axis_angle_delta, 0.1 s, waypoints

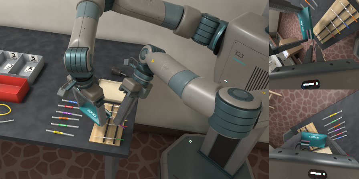R 587 -325 123, -14 -1 -99, 5 -100 0, 109. L 535 -234 122, 53 0 -84, -84 -6 -53, 13. Camera 949 204 844, -54 -49 -68, -72 69 7

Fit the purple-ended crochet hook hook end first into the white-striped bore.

right position: 0.0 0.0 0.0; rotation: -0.08 0.34 0.94 0.7; gripper: 9.9
left position: -0.1 3.4 -0.5; rotation: -1.00 0.06 -0.02 1.9
